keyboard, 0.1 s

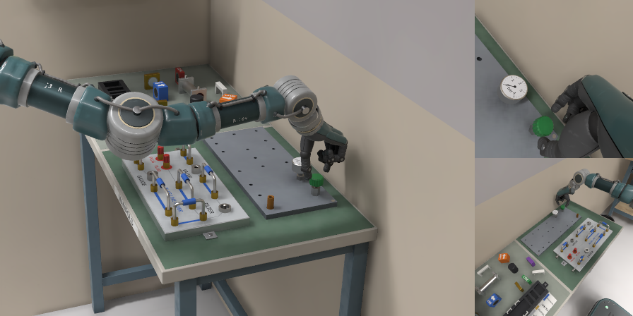R 190 781 1488, -1 100 -1, 75 1 66, 25, tips 15 19 124, 15 74 125, 7 43 74, -10 40 66, -22 39 59. Base. Camera 840, 1 45 89, 100 -2 0

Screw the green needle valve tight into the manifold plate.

> f6 x3 thumb 0 2 0 index 0 -2 0
